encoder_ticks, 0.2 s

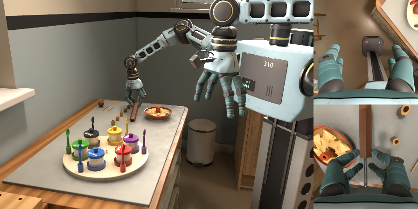R joints -5 110 -37 79 -56 64 -167, 302 -625 80, -11 6 -99, 76 -64 -12, 23, tips 18 -20 130, 19 19 131, -19 14 129, -19 -14 129. L joints 143 37 -119 105 -50 87 -34, 412 140 334, 0 0 -100, 0 -100 0, 112, tips 19 66 131, 19 -66 131, -19 -66 131, -19 66 131. Torso joints 667. Base. Camera 865 659 561, -44 -83 -33, -89 46 2
1995,3305,1632,2952,1407,2775,149,23,18,-20,130,19,19,131,-19,14,129,-19,-14,129,3673,2471,690,3248,1482,3040,1664,112,19,66,131,19,-66,131,-19,-66,131,-19,66,131,667,0,0,2048

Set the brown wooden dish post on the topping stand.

2054,3410,1583,3105,1417,2667,238,7,18,-17,129,19,14,129,-19,15,129,-19,-15,129,3673,2470,690,3248,1482,3040,1665,112,19,66,131,19,-66,131,-19,-66,131,-19,66,131,667,0,0,2048
